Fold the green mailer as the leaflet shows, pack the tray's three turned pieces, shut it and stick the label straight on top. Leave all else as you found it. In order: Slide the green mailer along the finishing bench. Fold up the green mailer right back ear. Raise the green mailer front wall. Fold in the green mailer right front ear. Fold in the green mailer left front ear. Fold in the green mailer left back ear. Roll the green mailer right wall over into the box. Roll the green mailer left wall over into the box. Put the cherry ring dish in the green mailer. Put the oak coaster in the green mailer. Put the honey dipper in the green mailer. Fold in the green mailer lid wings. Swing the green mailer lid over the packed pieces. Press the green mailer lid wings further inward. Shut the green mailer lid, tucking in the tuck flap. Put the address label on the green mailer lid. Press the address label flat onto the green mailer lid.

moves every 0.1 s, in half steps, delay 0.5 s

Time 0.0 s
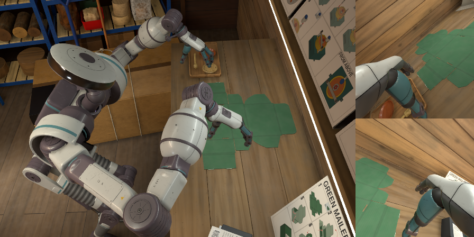C546 R535774477500600500598500479119t521486652i530630654m506630655e467743378 L507792619499600501402499521119t521513652i530370654m506370654e407810669

hold
R500496500 L500496500
R500490500e505512503 L500490500e503494499
R500480500e508518507 L500480500e503486499
R500470500e507512508 L500470500e501476498
R498462499e504498509 L500462500e500466500
R497452501e503486511 L500454500e502458501
R499448502e503482511 L500448500e504454502
R502440501e504476514 L500440500e507448504
R500440500498500499500e502474513 L500440500e507448504
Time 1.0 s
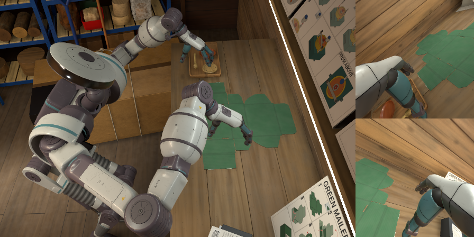C546 R535770477500600500598500479119t521486652i530630654m506630655e468746379 L507788619499600500402499521119t521513652i530370654m506370654e408808669

R500442500e501470510 L500442500501500498500e505450503
R500450500e500470509 L500448500e502456501
R500452500e498468508 L500452500e502456501
R500456500e497468505 L500456500e500458500
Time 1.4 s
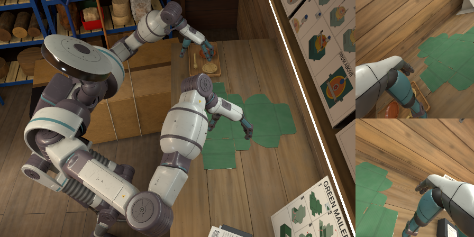C546 R535760478500600500598500479119t521486652i530630654m506630655e468742381 L507780619499600500402499521119t521513652i530370654m506370654e409798670

R500454500e497466505 L500454500e502458501
R500456500e496468507 L500454500e503458499
R500450500e496464507 L500452500498500499500e503456499
R500452500e494464506 L500454500e500458500
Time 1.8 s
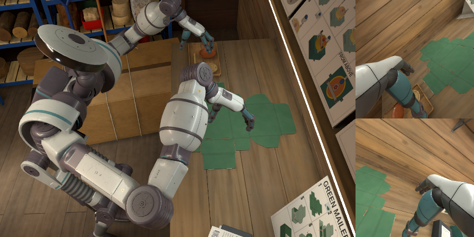C546 R535749477500600500598500479119t521486652i530630654m506630655e468736383 L507768619500600501402500521119t521513652i530370654m506370654e410788670

R500454500501500498500e494464506 L500456500e500458500
R499454502e494466506 L500454500e503456499
R500454500e493462508 L498454499e501456498
R498452499e492460507 L498452499e500454500
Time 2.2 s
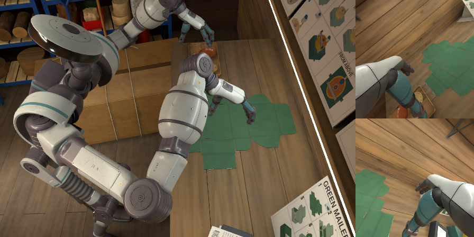C546 R535740477500600500598500479119t521486652i530630654m506630655e468729385 L507759619500600501402500521119t521513652i530370654m506370654e411780670

R498456499e492462507 L500456500e498456499
R497454501e491460509 L500456500e498456499
R499452502498500499500e490460510 L499452502e498454499
R499450502e488458509 L499452502e496454498
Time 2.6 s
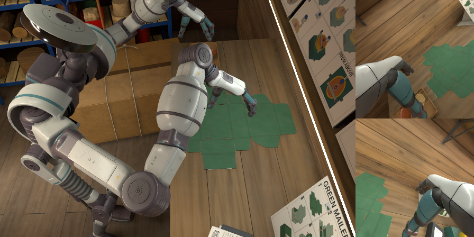C546 R535730478501600500598499479119t521486652i530630654m506630655e467721386 L507749619501600500402500521119t521513652i530370654m506370654e411771670

R500454500e484458509 L500454500e496454500
R500456500e482460508 L498454499e494454499
R500456500e480462512 L500452500e494452499
R500458500e477462513 L500454500e493450501
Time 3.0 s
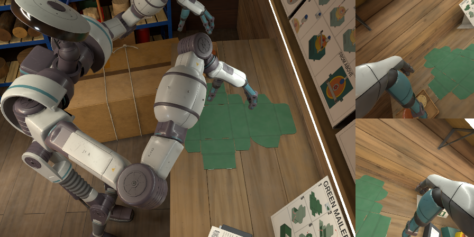C546 R534721477501600500598499479119t521486652i530630654m506630655e465713387 L507740619500600500402500521119t521513652i530370654m506370654e411762670

R501464498e473468513 L500462500e491454500
R501478498e470474513 L500474500e487460500
R503488499502500501500e476488514 L503484499500500500500e489470499
R502500501501500503500e488506514 L503496499502500501500e494482499
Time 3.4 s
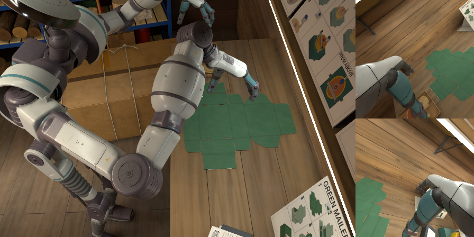C546 R534711478501600499598499479119t521486652i530630654m506630655e462705390 L506731619500600500402500521119t521513652i530370654m506370654e410752670

R504512500e501520512 L501506498501500503500
hold
L502496501
hold
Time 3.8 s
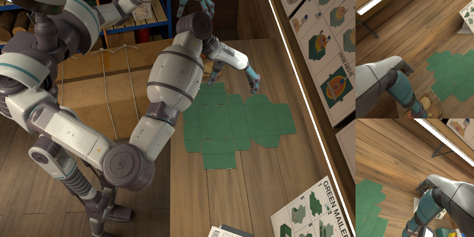C546 R535704477501600499598499479119t521486652i530630654m506630655e456699393 L507724619500600500402500521119t521513652i530370654m506370654e408743670

hold
hold
B499503504
B496510513
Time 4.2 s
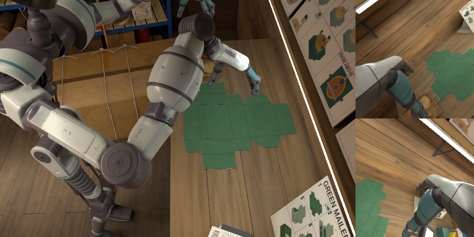C546 R536706477499600500598501479119t521486652i530630654m506630655e456702394 L507725619499600500402499521119t521514652i530370654m506370654e408743670

B493518525
B490525536
B488530544
B486534547
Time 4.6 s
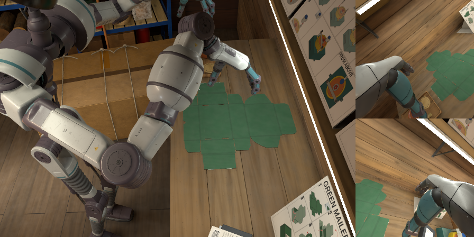C546 R535706478500600500598500479119t521486652i530630654m506630655e456702394 L506724619499600500402499521119t521513652i530370654m506370654e407743670

B486534547
B487531544
B489526538
B492520529
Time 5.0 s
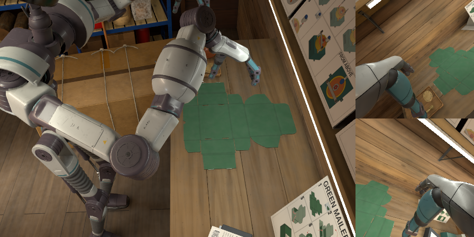C546 R536706503500600500599500488119t521486652i530630654m506630655e465702412 L495724641499600501401499512119t521513652i530370654m506370654e392743683

B496512518
hold
hold
R504502490
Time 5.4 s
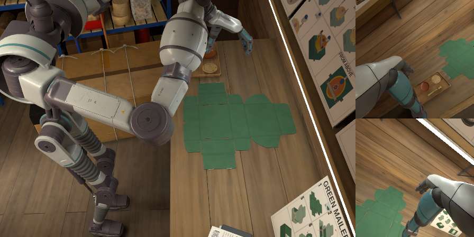C546 R534706535500600499600500499119t521486652i530630654m506630655e474702439 L477725668499600500400499501119t521514652i530370654m506370654e368743698

hold
hold
R496496507500500500500
hold
